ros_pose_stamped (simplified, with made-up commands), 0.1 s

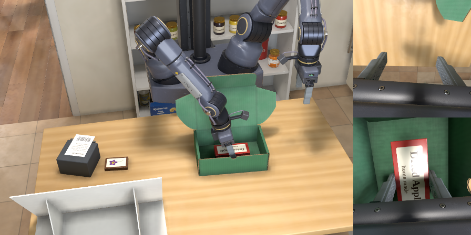R 442 18 45, 3 28 -96, 100 -9 0, 55. L 439 265 260, 0 0 -100, -99 10 0, 88. Base. Camera 1670 -325 1218, -78 10 -62, 16 99 -5
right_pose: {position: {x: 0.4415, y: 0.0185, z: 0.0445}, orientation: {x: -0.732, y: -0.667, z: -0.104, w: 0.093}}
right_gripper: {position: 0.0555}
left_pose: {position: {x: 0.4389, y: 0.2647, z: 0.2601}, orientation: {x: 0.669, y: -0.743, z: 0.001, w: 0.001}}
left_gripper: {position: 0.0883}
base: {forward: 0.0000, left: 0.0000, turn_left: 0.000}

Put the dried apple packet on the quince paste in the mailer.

right_pose: {position: {x: 0.4414, y: 0.0180, z: 0.0389}, orientation: {x: -0.732, y: -0.667, z: -0.104, w: 0.093}}
right_gripper: {position: 0.0695}
left_pose: {position: {x: 0.4388, y: 0.2648, z: 0.2600}, orientation: {x: 0.669, y: -0.743, z: 0.001, w: 0.000}}
base: {forward: 0.0001, left: 0.0000, turn_left: 0.000}
